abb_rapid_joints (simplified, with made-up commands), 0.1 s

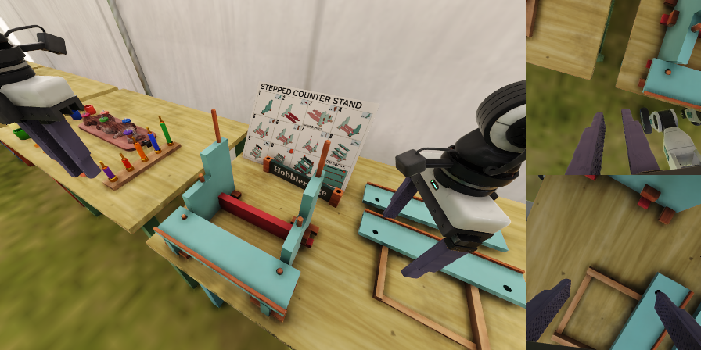R joints 112 65 -103 127 -78 90 -21, 350 -258 182, 0 0 -100, 99 -13 0, 114. L joints 106 67 -80 102 -79 113 35, 412 369 283, 0 1 -100, -4 -100 -1, 23. Torso joints 358. Base. Head 3 43. Camera 152 4 532, 72 4 -69, 5 -100 0
T_ROB_R: MoveAbsJ [112.1,64.7,-102.7,127.4,-78.2,90.2,-20.8], v10, fine, tool0;
T_ROB_R: g_MoveTo 113.7;
T_ROB_L: MoveAbsJ [105.6,67.2,-79.9,101.9,-78.7,112.9,35.2], v10, fine, tool0;
T_ROB_L: g_MoveTo 23.5;
Set_torso [358.3];
Set_base [0.0,0.0,0.0];
Set_head [2.8,43.5];

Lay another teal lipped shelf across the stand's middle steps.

T_ROB_R: MoveAbsJ [111.5,66.9,-103.3,126.6,-79.5,90.2,-14.8], v100, fine, tool0;
T_ROB_R: g_MoveTo 114.3;
Set_base [0.0,-0.1,0.0];
Set_head [2.9,43.5];
